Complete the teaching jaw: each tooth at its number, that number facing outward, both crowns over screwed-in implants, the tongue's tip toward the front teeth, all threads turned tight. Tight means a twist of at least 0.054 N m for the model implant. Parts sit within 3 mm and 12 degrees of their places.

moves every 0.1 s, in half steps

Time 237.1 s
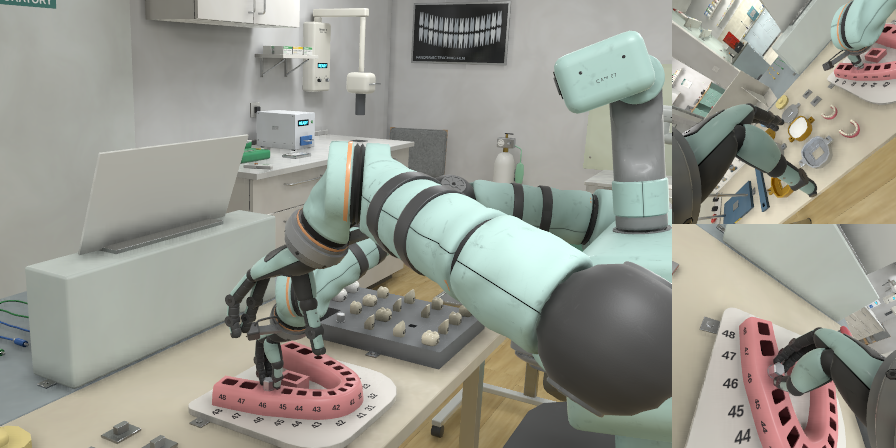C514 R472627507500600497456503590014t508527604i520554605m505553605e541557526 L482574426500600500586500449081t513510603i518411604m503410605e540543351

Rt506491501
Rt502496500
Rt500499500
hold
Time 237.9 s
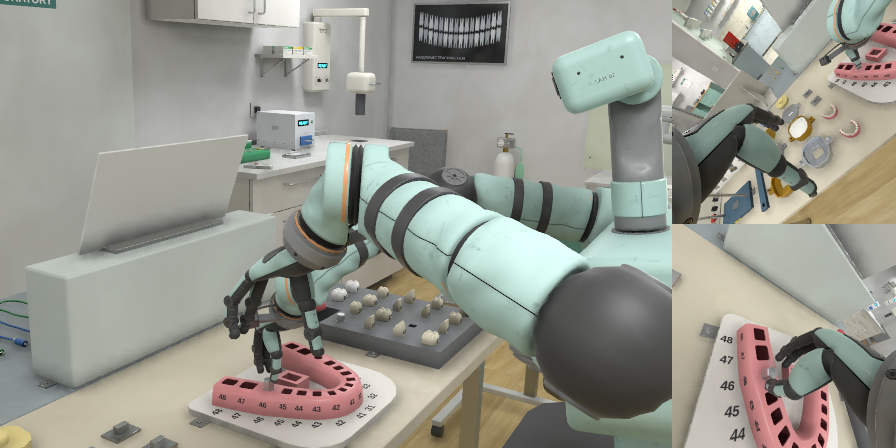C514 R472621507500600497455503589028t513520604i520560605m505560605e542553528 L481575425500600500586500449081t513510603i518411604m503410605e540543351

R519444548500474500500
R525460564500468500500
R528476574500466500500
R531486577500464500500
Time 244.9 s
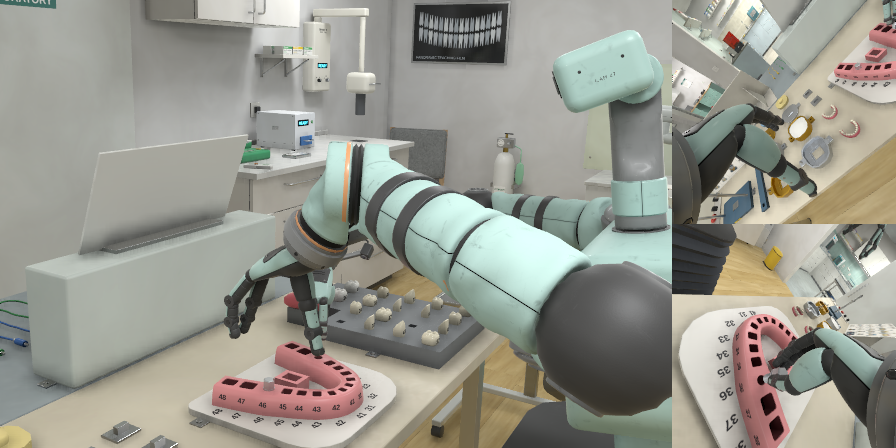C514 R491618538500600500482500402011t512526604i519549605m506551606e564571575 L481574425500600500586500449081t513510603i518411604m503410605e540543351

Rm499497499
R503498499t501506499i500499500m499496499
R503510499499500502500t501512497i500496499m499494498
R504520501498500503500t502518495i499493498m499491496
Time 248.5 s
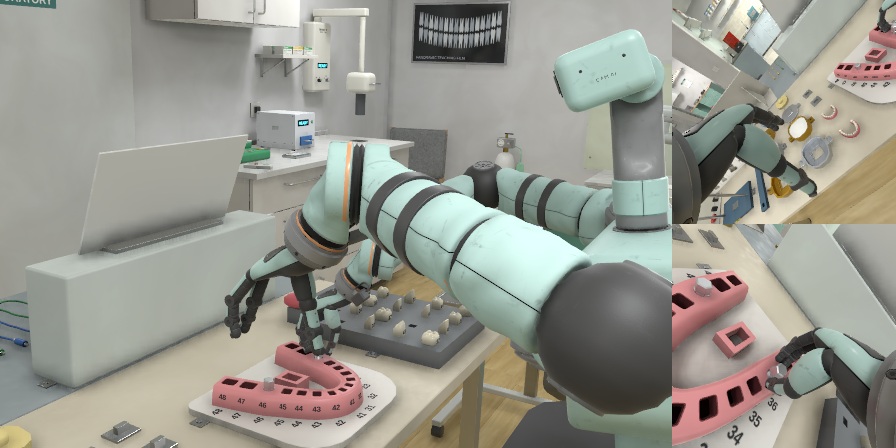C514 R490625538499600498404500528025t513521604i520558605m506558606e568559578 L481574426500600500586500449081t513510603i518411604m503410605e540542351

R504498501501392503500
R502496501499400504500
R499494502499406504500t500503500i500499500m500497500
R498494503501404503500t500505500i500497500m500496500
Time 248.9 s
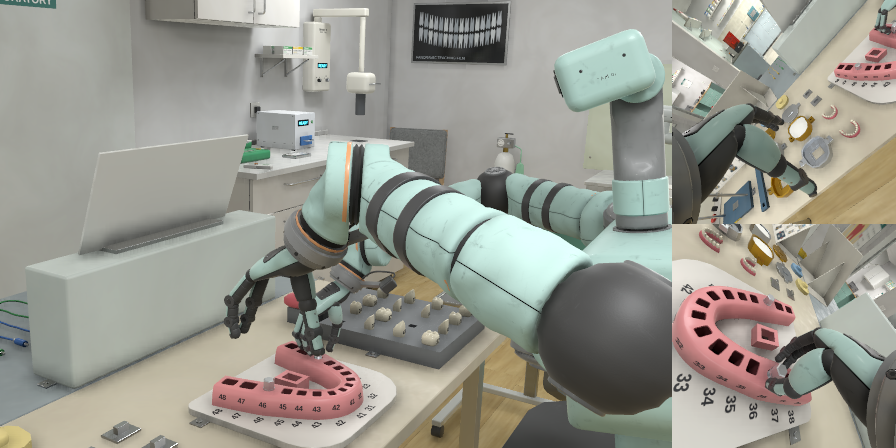C514 R490625538499600499412499453023t513521604i520558605m505557605e574563583 L481574425500600500586500449081t513510603i518411604m503410605e540542351

R499496502499398502500m500496500
R503498499498394503500t499504500i500497500m500496500
R503498499498402503500t499503500i500497500
R502496497499474502500t499500500i500497500
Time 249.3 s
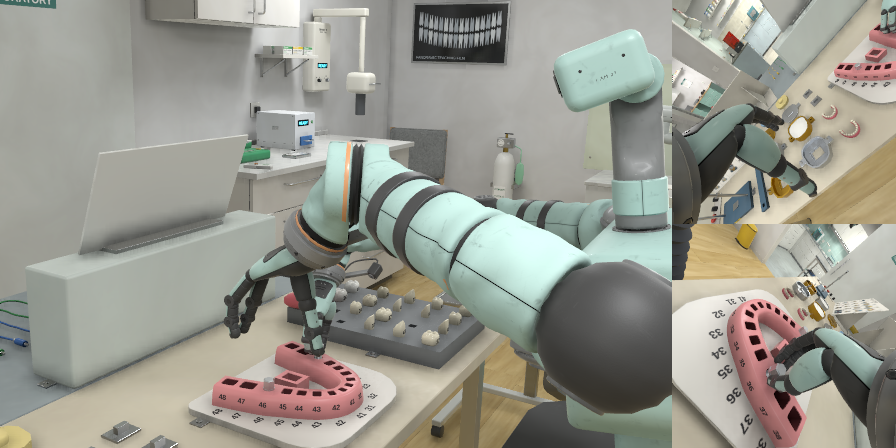C514 R490625538498600498469497405015t513526605i520554605m505552605e566576577 L481574426500600500586500449081t513510603i518411604m503410605e540542351

R502498497499560497500t500501500i501500500
R504498501499598497500t501515495i500496498m500494497
R504496501498604499500t504529487i498489496m499488494
R504496498497600501500t505534482i498485494m499484491
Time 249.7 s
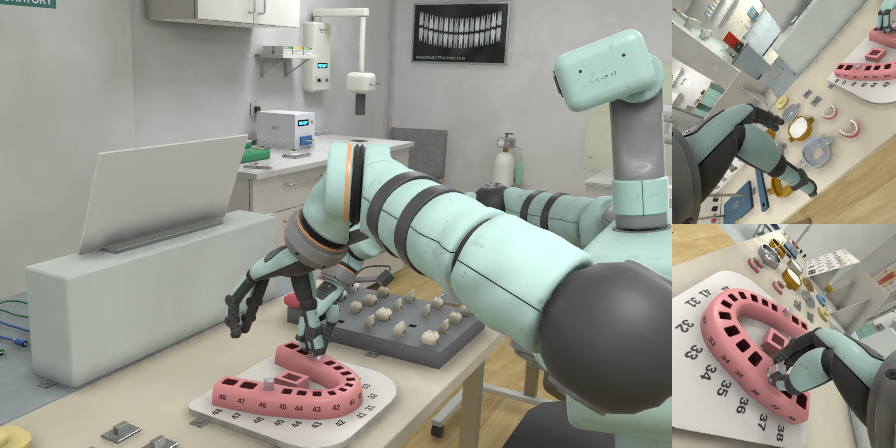C514 R490626538499600499421499439010t512529604i520552604m505550604e573568583 L482574426500600500586500449081t513510603i518411604m503410605e540542351

R505496496496594499500t505531484
R503494495497594498500i498485494m500486493e486476488
R501494496498602499500t506527486m502488494
R498492496497608501500t507522490i497489496m503492496
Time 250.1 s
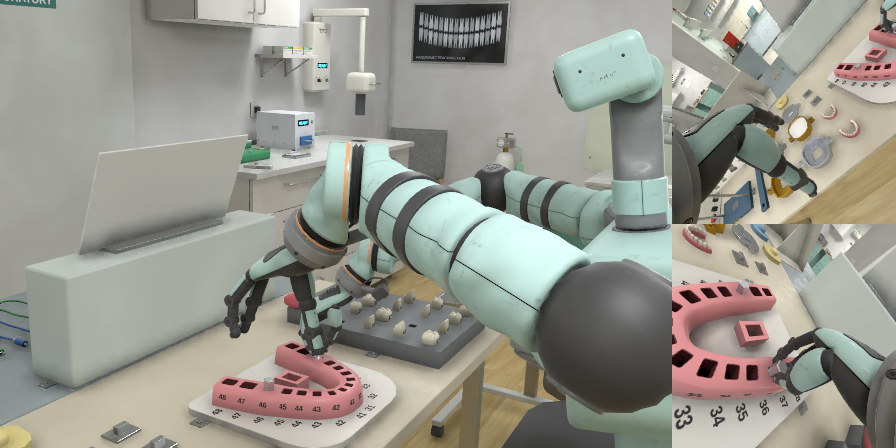C514 R491626538499600498400500508001t508533602i522552604m502542601e571560581 L481574426500600500586500449081t513510603i518411604m503410605e540542351

R495492497498612499500t508516493i496491497m503502501
R496492495499610497500t504509497i498495499m500501501
R494492494501610498500t499502500i500499500m498500500
R495492497502568501500t498500499i501500499
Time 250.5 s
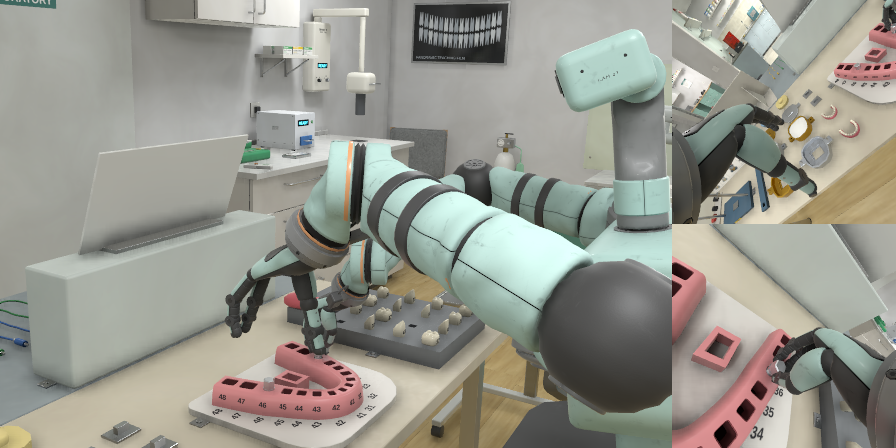C514 R491626538499600497440502580004t509531603i521553605m504542602e558556568 L482574426500600500586500449081t513510603i518411604m503410605e540542351

R496494499503480502500t499500499i501501499m499501499
R497496501503416502500t500499499i500502499m499502499e543520555
R499494502502394504500t501499500i500503500m499503500
R498494499502390504500t503493501i499505501m500511502
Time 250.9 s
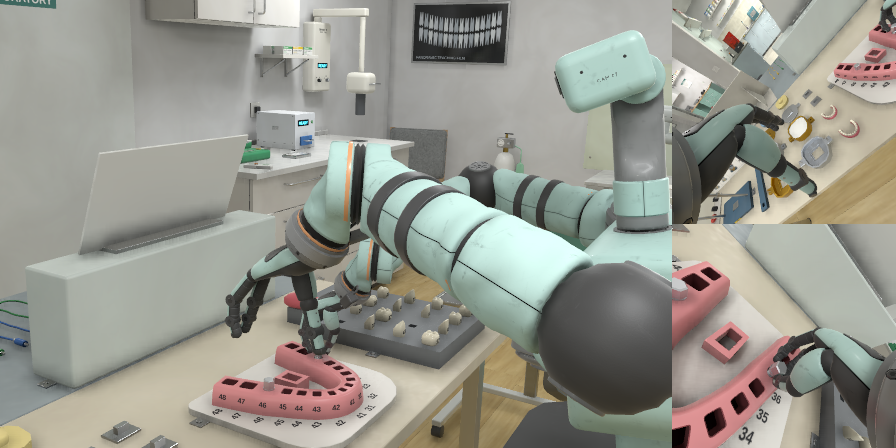C514 R490626538499600498412500547007t508529603i522554604m502544601e565559576 L482574426500600500586500449081t513510603i518411604m503410605e540543351

R499496497501388503500t505491501m501514503
R501496498501392503500t506490501i499502501m504516504
R500496500502402504500t503495501i499500501m504514504
R499496502502406504500t501503501i499499500m504503502
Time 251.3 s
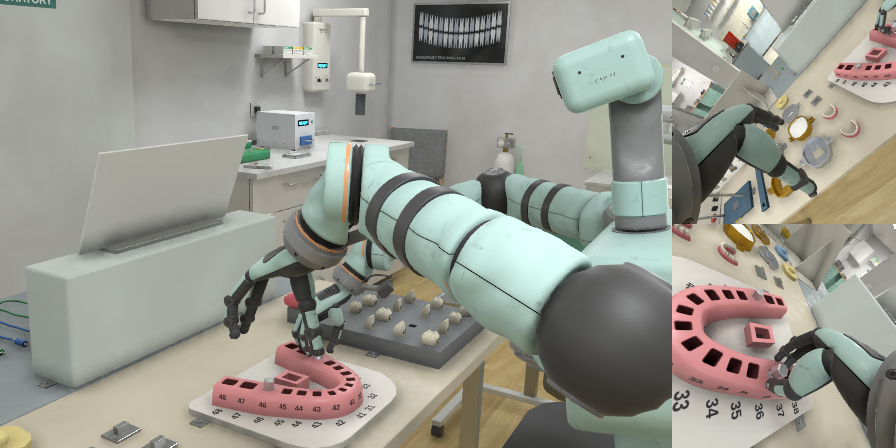C514 R490626538499600499405499469027t513520604i521558605m505560605e574563583 L481574425500600500586500449081t513510603i518411604m503410605e540543351

R499496504501404503500i499495500m501497500
R501496503499398502500t500506500m500489500
R500496500498392503500t500505500i500496500m499494500
R501496498498400503500i500496500m499495500
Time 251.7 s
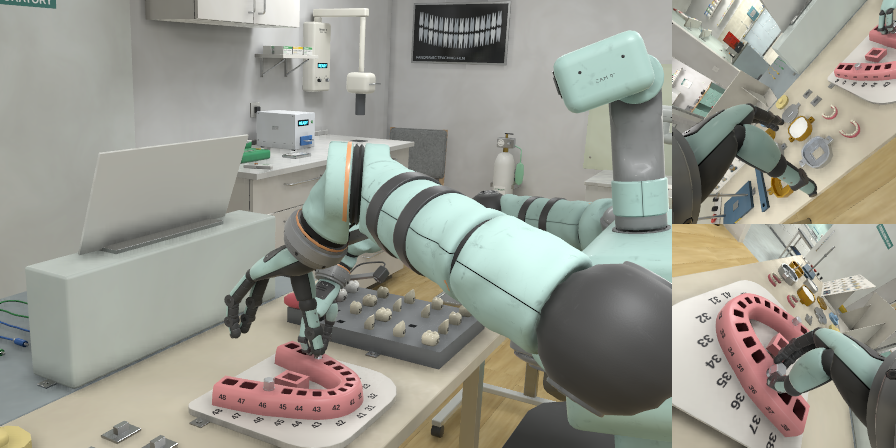C514 R490625538498600499453498412016t513525604i520554605m506554606e569575579 L481574426500600500586500449081t513510603i518411604m503410605e540543351

R502498497499474502500t500504499i500498500m500498499
R504498498499560497500t501518493i498492497m499492496
R504496501499600497500t503531485i497486494m499486493
R504496501498608499500t505532484i497485494m499487493
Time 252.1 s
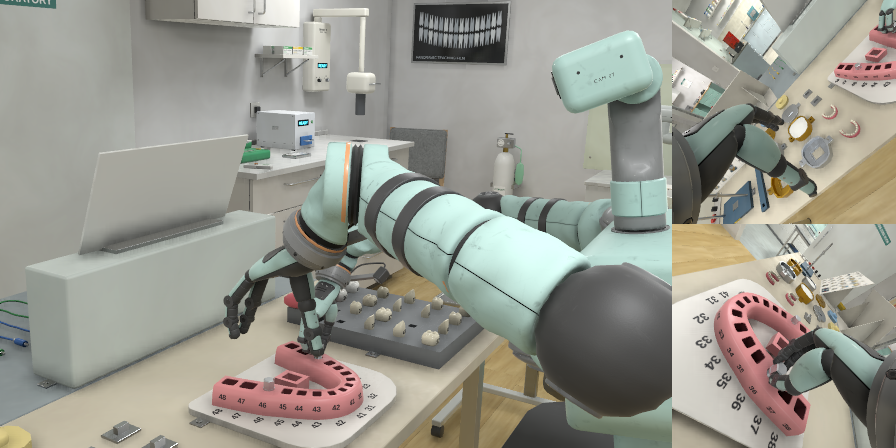C514 R490626538499600499434499425010t512528604i519551605m505550604e572572582 L481574426500600500586500449081t513510603i518411604m503410605e540543351

R504496498497602501500i498484494m500487494
R502496497496594499500i498484493
R502496497497594498500t504527487i498484494m500488495e486484488
R502496497498602499500t504523490i497489496m499491496
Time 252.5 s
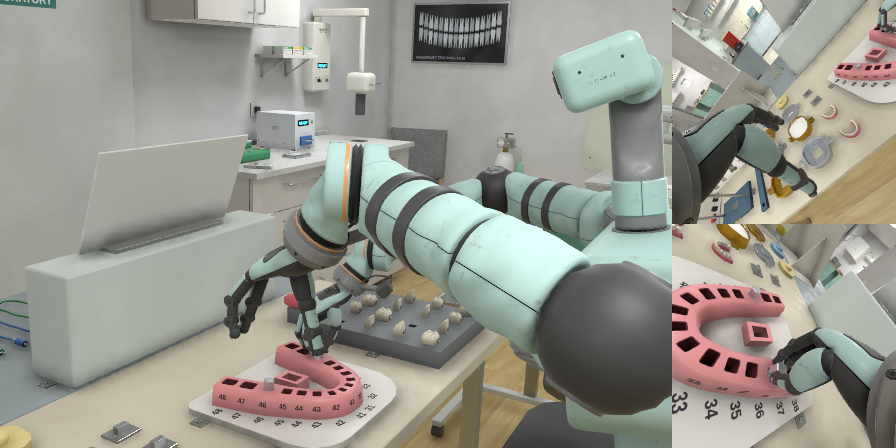C514 R490626538499600498400499490008t512529604i521550605m505550604e573562583 L481574426500600500586500449081t513510603i518411604m503410605e540543351

R501496496498608499500t504517493i498492497m500493497
R499494497498610499500t504512496i498495498m501496498
R498494499499610497500t502506498i499497499m501498499
R498496499499610497500t499500500i500499500m499499500e431470419
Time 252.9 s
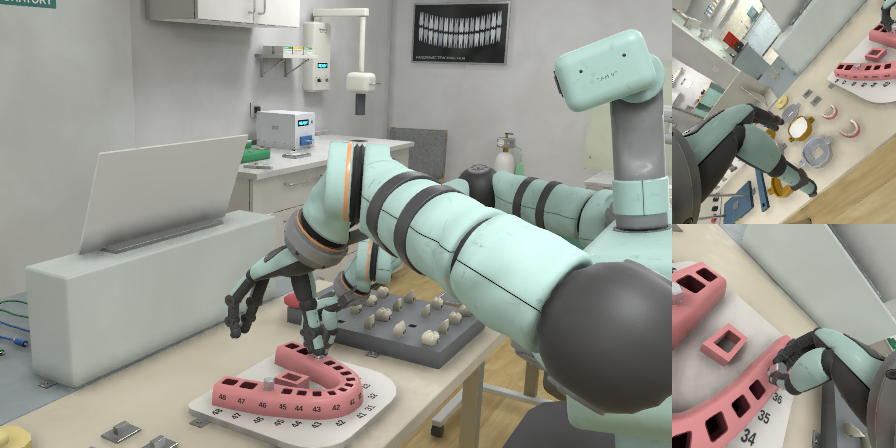C514 R490626538498600496426501567010t512529604i520551605m505551604e562559573 L481574426500600500586500449081t513510603i518411604m503410605e540542351

R500494500501586498500t499500500i501500500m499501500
R501494498503540499500t500499500i500501500m499502500
R502494501i500502500m500502500
Rt500498500i500503500m500502500
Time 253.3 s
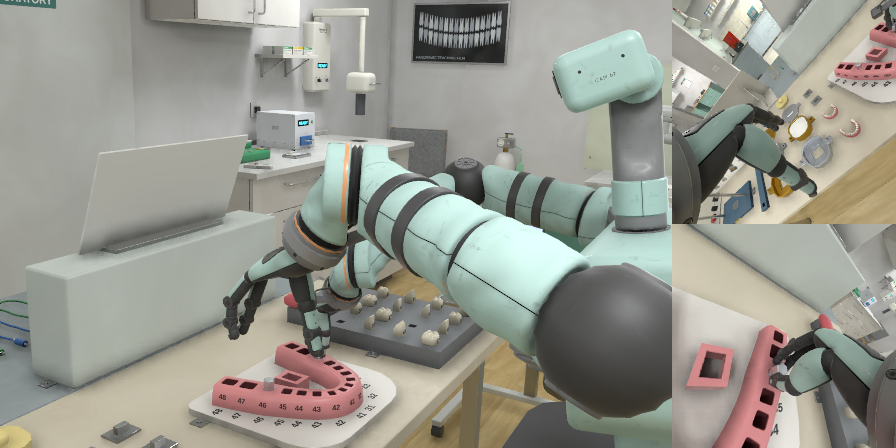C514 R490626538498600497456501590013t511527604i521553605m504553604e555555564 L481575425500600500586500449081t513510603i518411604m503410605e540542351

Rt501494500i500506500m501506501
Rt501494500i499504500
R503498499500496500500m501503500
R503498499500458500500t501498500
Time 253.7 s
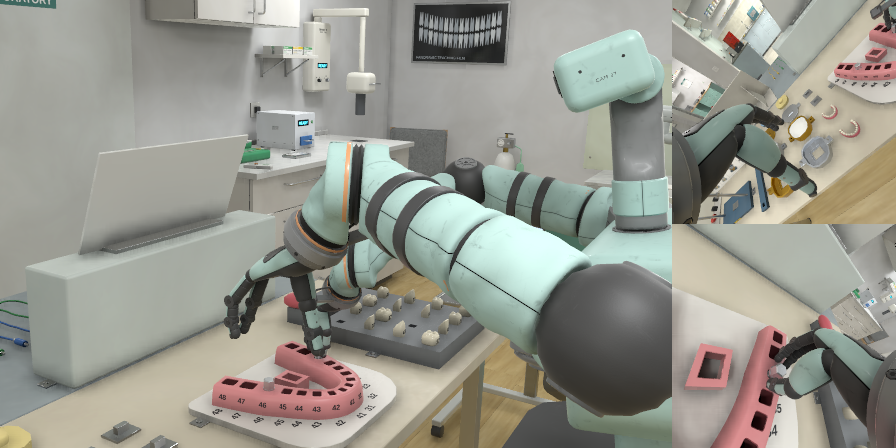C514 R490625538498600498455501589024t512521604i520557605m505558605e555555564 L481574425500600500586500449081t513510603i518411604m503410605e540542351

R502498501502416501500m501500500
R505498503501396503500
R505498503501390503500
R504498501502390504500
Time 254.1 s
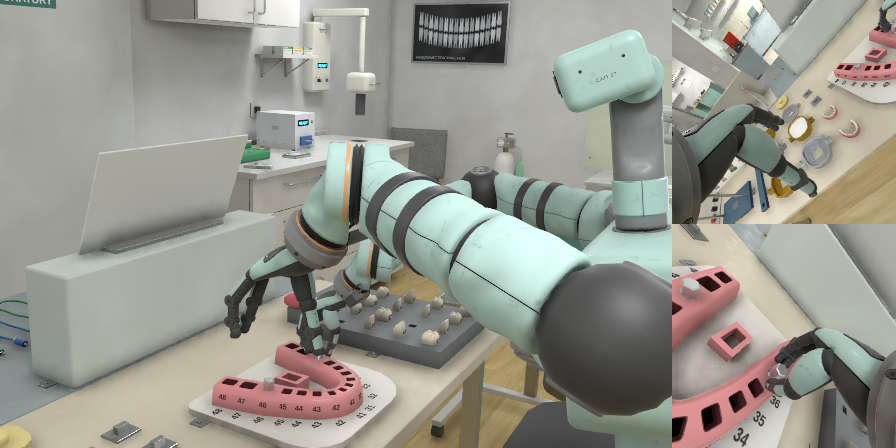C514 R490626538499600498407500538024t513521604i520557605m506558605e567562578 L482574426500600500586500449081t513510603i518411604m503410605e540542351

R503498499502390504500
R502498501501394503500
R501496503499402504500
R501496503499400504500t500504500i500495500m500495500
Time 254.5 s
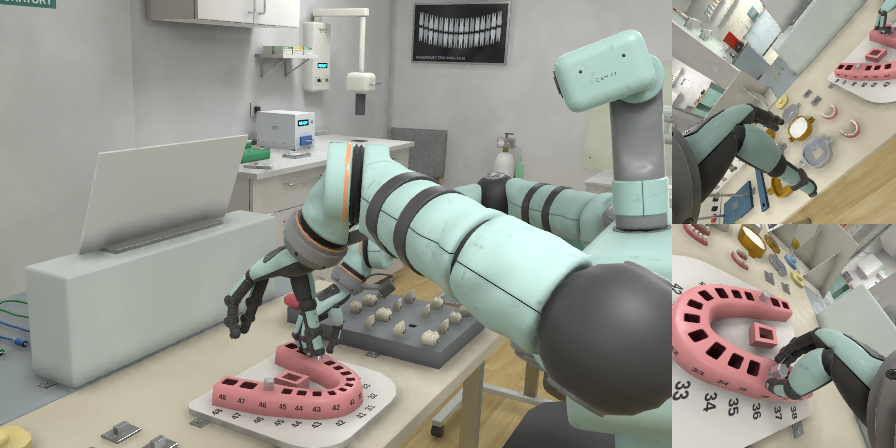C514 R490626538499600499408499460024t513521604i520557605m506558605e574566584 L481574425500600500586500449081t513510603i518411604m503410605e540543351

R501496503501396503500
R500496500499392502500
R501496498499390502500t500503500i500497500m500496500
R502496497499446502500t500503500i500499500
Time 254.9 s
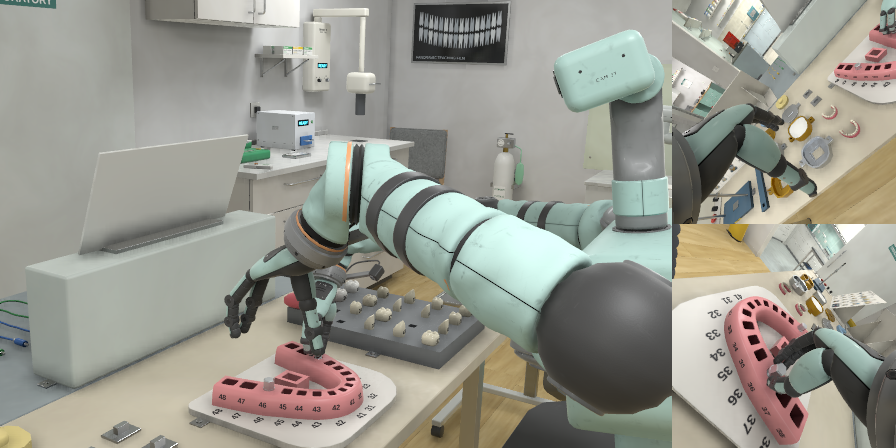C514 R490626538498600499465498406016t513525604i520553605m506553605e567577577 L481574426500600500586500449081t513510603i518411604m503410605e540543351

R504498498497536501500t500503500i500500499
R504498501498592499500t500507499i500496499m499497499
R506496502498608499500t502518494i499491497m499492496
R504496501497606498500t504527487i498485495m499487493
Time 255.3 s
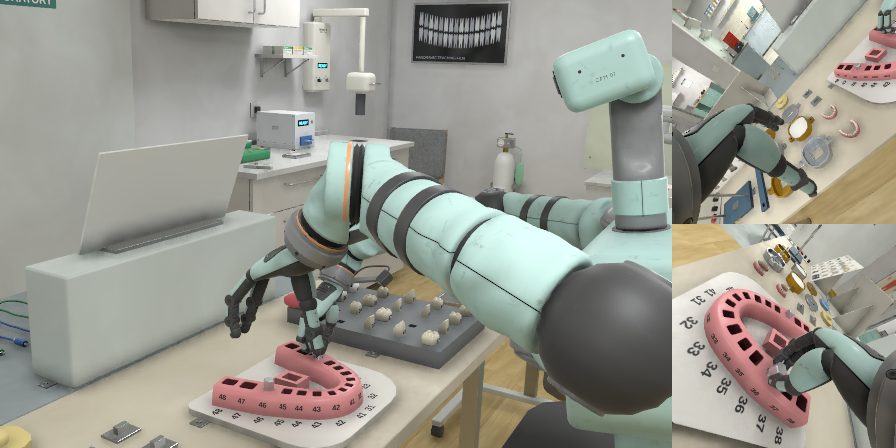C514 R490626539499600500424499435010t512528604i520551605m505550605e573570583 L482574426500600500586500449081t513510603i518411604m503410605e540543351

R503498495496598499500t505528485i497484493m499487492
R503498495497598498500t505525488i497484494m499487494e490478493
R503496495497604498500t505523490i497486495
R502496497497608501500t506521491i497487495m501490496
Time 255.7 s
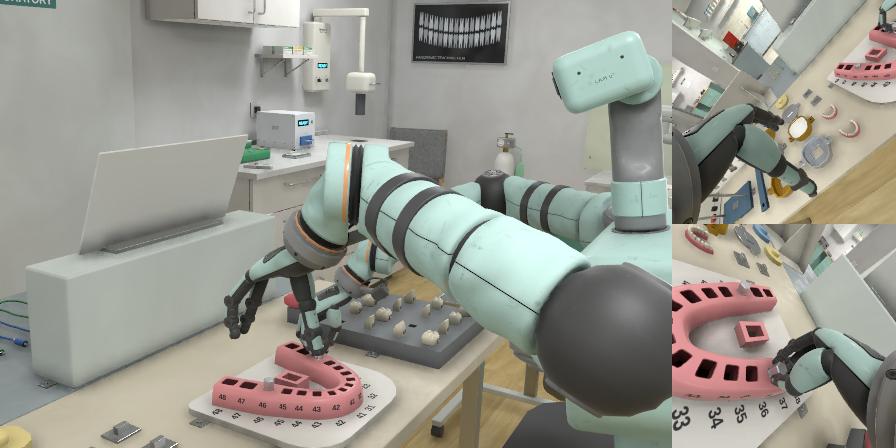C514 R490626538499600498400500507007t510529603i521550605m504548604e572563582 L481575426500600500586500449081t513510603i518411604m503410605e540543351

R502496497498610499500t506518493i497489496m501492497
R501496496499610497500t503511497i498494498m501496499
R499496494499610497500t500502500i500498500m499499500
R501496496500574500500t499500500i501500500m499501500
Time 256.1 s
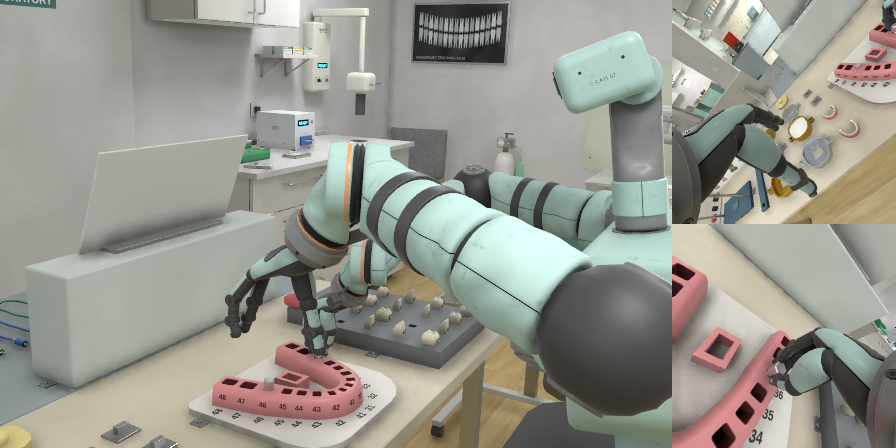C514 R490626538498600497438501578009t511528604i520550605m504548604e559559570 L482574426500600500586500449081t513510603i518411604m503410605e540543351

R499496497502490501500t499499500i501501500m499502500
R501498498502420501500t500499499i500502499m500503499
R503498502502394501500t501498499i500503499m500502499
R503498502502390504500t502495500i500506500m500506500e561524557
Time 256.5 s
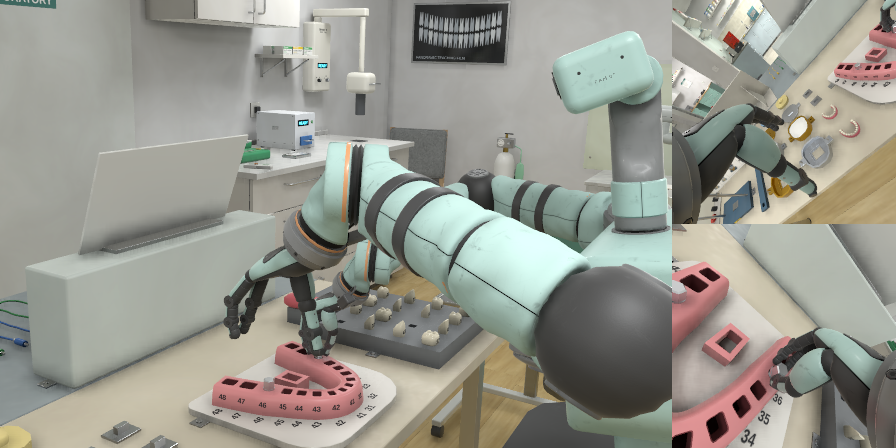C514 R490626538499600498413500549013t510526603i521552605m503551604e565563577 L481574426500600500586500449081t513510603i518411604m503410605e540543351

R503498499502390504500i499506501m501507501
R503498499501392503500t502496501i499504501m502506501
R502496501501398503500m502502501
R499496504501404503500t501503501i500496500m501498501e510534507
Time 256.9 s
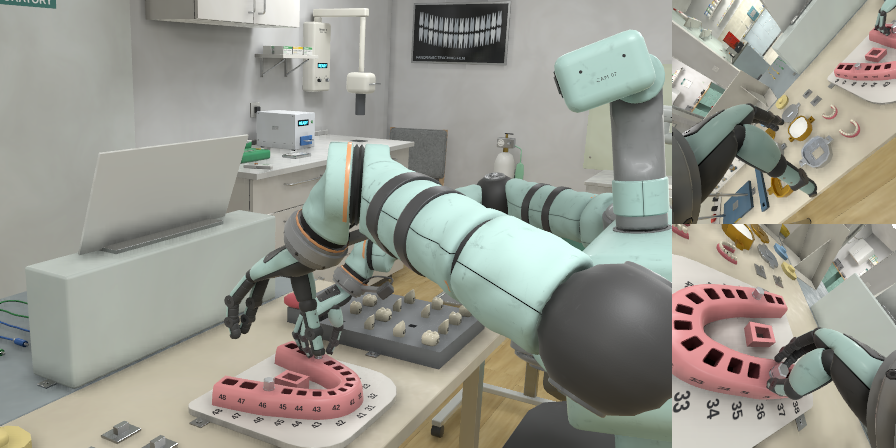C514 R490626538499600499405499470024t512521604i520558606m505558605e574565583 L481574425500600500586500449081t513510603i518411604m503410605e540543351

R499496504501400503500t501505500i500494499m501496500
R502498501499392502500i500494500m500495500
R501496498499390502500t500501500i500499500m500499500
R501496498498406503500t501510497i499495498m500495498
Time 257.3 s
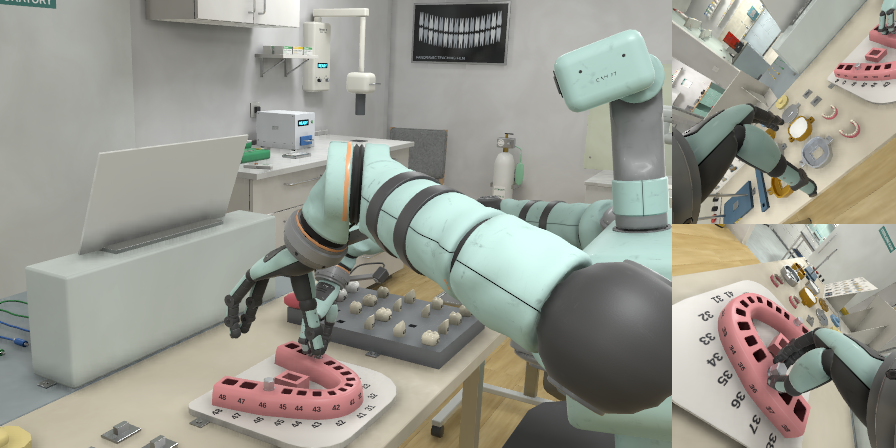C514 R490626538498600499455498411015t513525604i520553606m505554605e569577579 L481574426500600500586500449081t513510603i518411604m503410605e540542351

R502498497497482501500t503525490i498488495m499489495
R504498498499564497500t505536480i497481492m499482491
R506498499499602497500t506537479
R507498497497610498500i497482492m499486492
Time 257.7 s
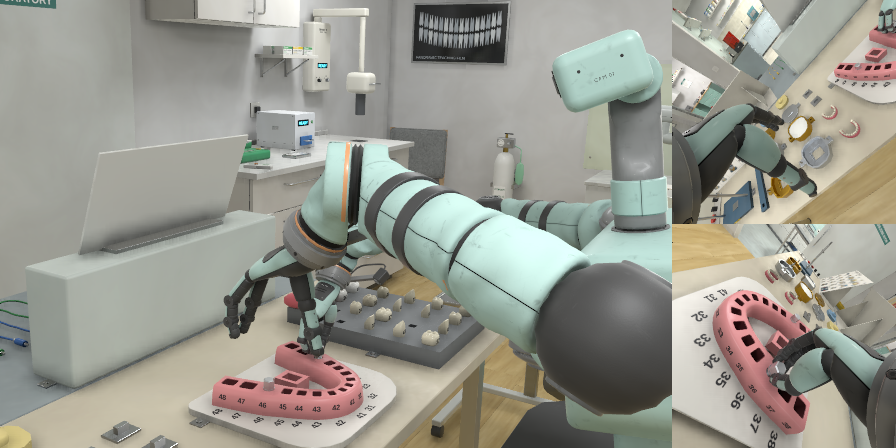C514 R489626539498600499433498426008t512529603i521550604m506549603e573574582 L481574426500600500586500449081t513510603i518411604m503410605e540542351

R506498494495604497500t506533482i496483493
R504498493495598497500t506527486i495487494m499489494
R502496489497600498500t510516493i492491497m502500501
R500496493498606499500t508511497i494494499m502500502e460478469
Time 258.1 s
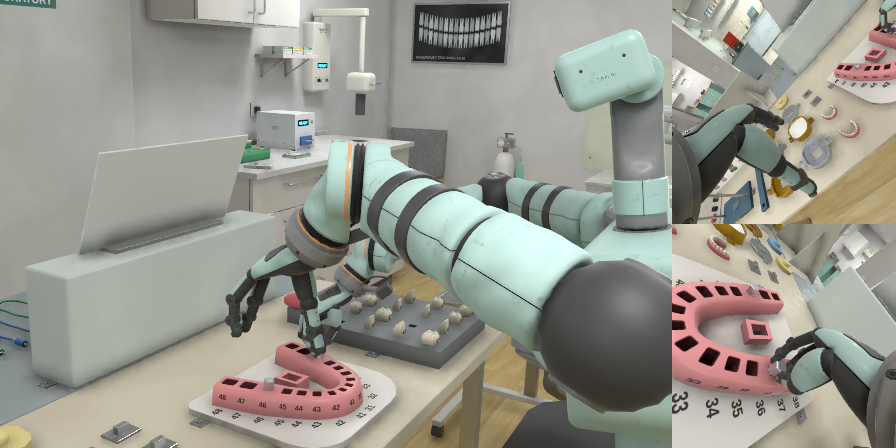C514 R491626539499600498400499494000t507535602i523551605m503543601e573564583 L482574426500600500586500449081t513510603i518411604m503410605e540542351

R498496492498610499500t506507498i495492498m502502502
R495496492498610499500t504505499i497492498m500503502
R494498494498610499500t501503499i499496499m500502501
R493496496499610497500t499502499i501500500m500501500e429470415
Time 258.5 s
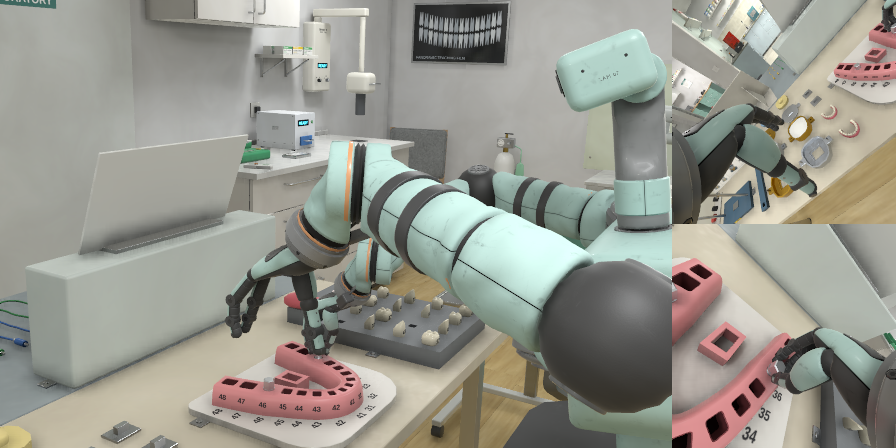C514 R491626538498600497428501570004t510531603i521552606m504542601e561560572 L482574426500600500586500449081t513510603i518411604m503410605e540542351

R495496497501578498500t499502499i501501500m500502500e450476434
R495496497502532501500t500501499i501503500m500503500
Rt500500499i500503499m500504500
Rt501498499i500505499m500506500
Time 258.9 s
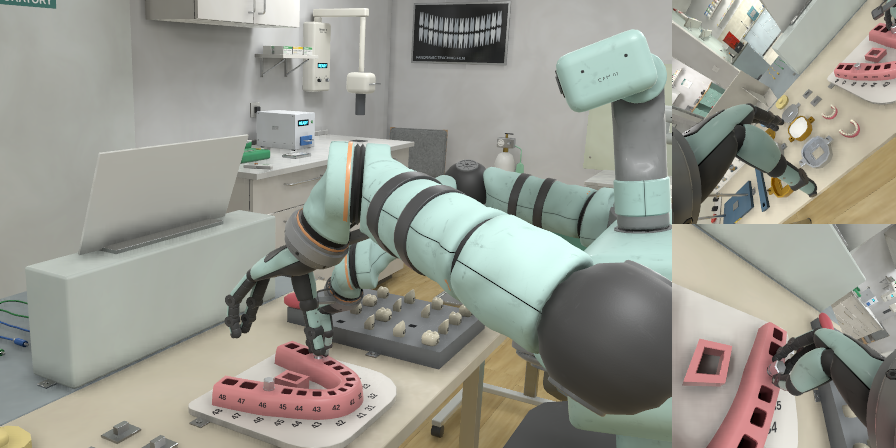C514 R491626538499600497456502590006t509530603i523554606m504543600e555557564 L482574426500600500586500449081t513510603i518411604m503410605e539542351

R496494499502500501500t502492500i499506499m500513503
R496494499502468501500t504490501i498503500m501517505
R497498498501424503500t505490502m501517505
R502498501502398504500t503495502i499499501m502510503
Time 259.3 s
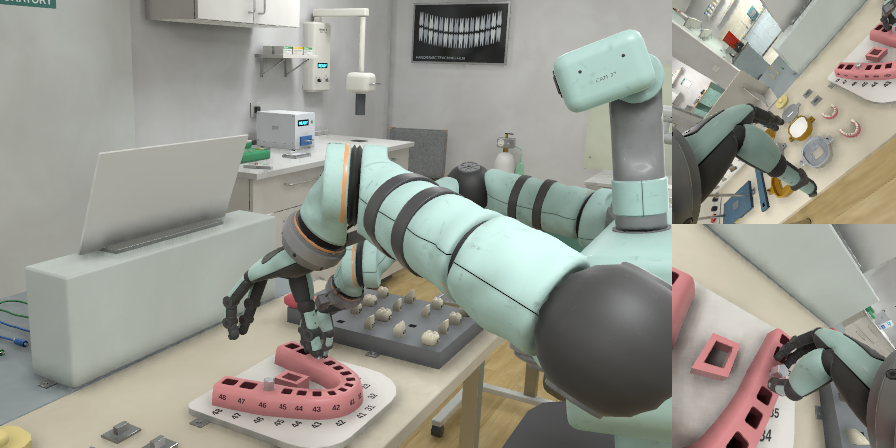C514 R489626537499600498433501574025t512521604i521559605m505559605e559559570 L481575425500600500586500449081t513510603i518411604m503410605e540542351

R505496503502392504500t501499501i499499500m501500501
R506496502499390504500t500502500m500496500e559520556
R504496501499390504500
R502496501501394503500
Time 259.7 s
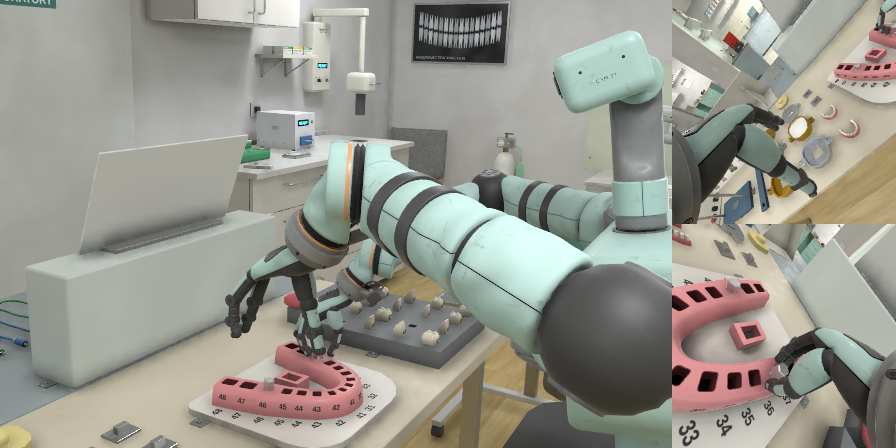C514 R490626538499600498400499500025t513520604i520558605m505559606e572563582 L482574426500600500586500449081t513510603i518411604m503410605e540543351

R501496503501402503500
R498496503501404503500t500504500i500496500m500495500e505548503
R499496504501398503500
R502498501499392502500i500496500m500494500
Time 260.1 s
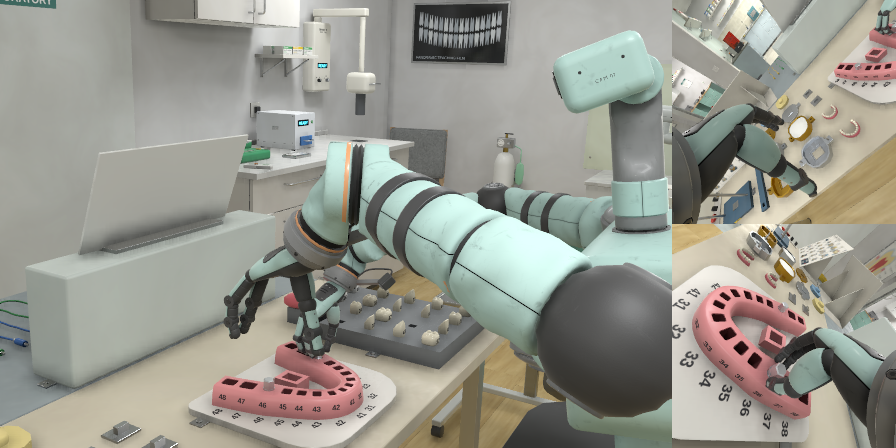C514 R490626538499600500427499431020t513523604i520555605m505555606e573572583 L481574425500600500586500449081t513510603i518411604m503410605e540543351

R503498499499390502500t500504500i500496500
R502498497498430503500m500497500
R502498497499518502500t500506498i500497499m500496498
R504498501501586496500t502521492i499491497m500489495e541468539
